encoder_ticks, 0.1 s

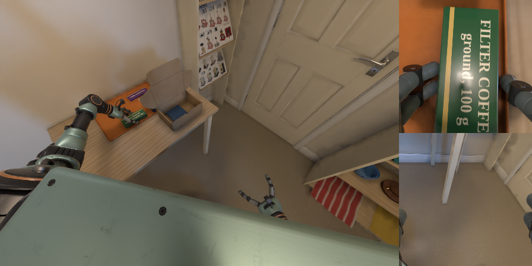R joints -53 21 118 87 -13 -12, 297 -222 -1, 78 37 -50, 56 -77 31, 126, tips 0 -75 146, 12 74 147, -12 74 147. L joints 17 45 58 70 -69 26, 544 535 26, 41 -29 -87, -59 -81 0, 65, tips 0 47 146, 12 -35 147, -12 -36 147. Torso joints 718. Base. Head 12 58. Camera 119 16 685, 52 11 -85, 21 -98 0
1441,2286,3387,3040,1897,1917,126,0,-75,146,12,74,147,-12,74,147,2247,2565,2713,2843,1258,2342,65,0,47,146,12,-35,147,-12,-36,147,718,0,0,2048,2185,2708

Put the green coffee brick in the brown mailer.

1441,2286,3387,3039,1897,1917,126,0,-75,146,12,74,147,-12,74,147,2246,2567,2715,2844,1256,2343,47,0,35,145,12,-27,145,-12,-27,146,718,0,0,2048,2185,2708
